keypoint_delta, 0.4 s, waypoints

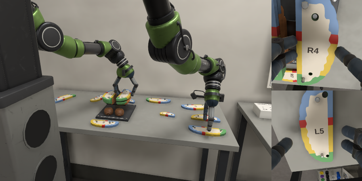R 313 402 766, 0 100 1, 26 -1 97, 73, tips 0 -46 145, 12 44 147, -12 45 147. L -54 344 984, -1 100 0, 98 1 -20, 55, tips 0 36 145, 12 -36 146, -12 -36 147. Base. Camera 452, 0 32 95, 100 0 0

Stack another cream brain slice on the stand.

R500500500499500496501500504t500500500i500500500m500500500 L501507500485501503513500497t500487497i500512498m500511498 B500500500
